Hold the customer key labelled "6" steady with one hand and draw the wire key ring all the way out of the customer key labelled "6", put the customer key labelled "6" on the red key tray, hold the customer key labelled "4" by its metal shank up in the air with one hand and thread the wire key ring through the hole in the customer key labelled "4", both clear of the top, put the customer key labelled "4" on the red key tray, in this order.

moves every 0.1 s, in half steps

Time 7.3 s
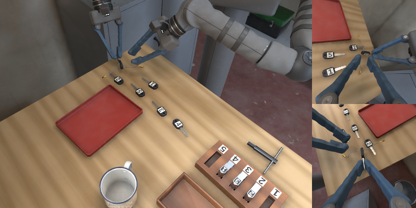C552 R471663432523582447408500460001e438593545 L485654422427568498469469590020e608628391

hold
hold
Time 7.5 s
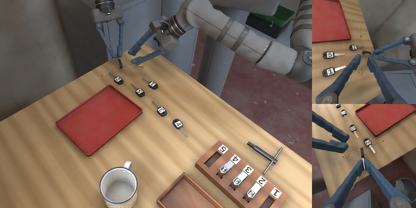C552 R471663432521582446407500464001e439592547 L485654422427568498469469590020e608628391

hold
hold
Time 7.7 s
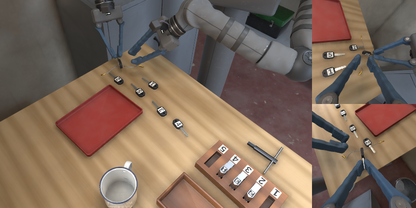C552 R471663432521582446407500464001e439592547 L485654422427568498469469590020e608628391

hold
hold
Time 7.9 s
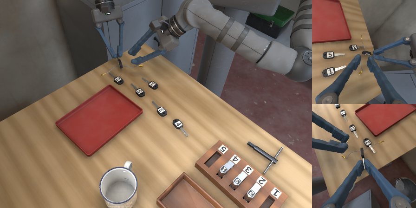C552 R471663432521582446407500464001e439592547 L485654422427568498469469590020e608628391

hold
hold
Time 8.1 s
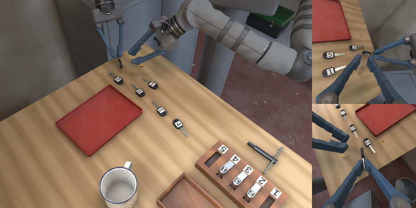C552 R471663432521582446407500464001e439592547 L485654422427568498469469590020e608628391

L499504501500502500497
L489522503499512501500
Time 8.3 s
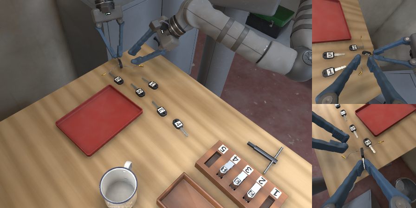C552 R471663432521582446407500464001e439592547 L485655422427568498469469590019e608628391

L477544505500520503500
L476558504500520503500
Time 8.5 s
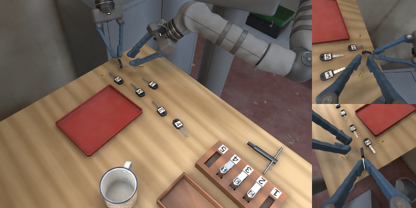C552 R471663432521582446407500464001e439592547 L483658423427568502474469592017e608629391

L482560504500512503500
L491546503
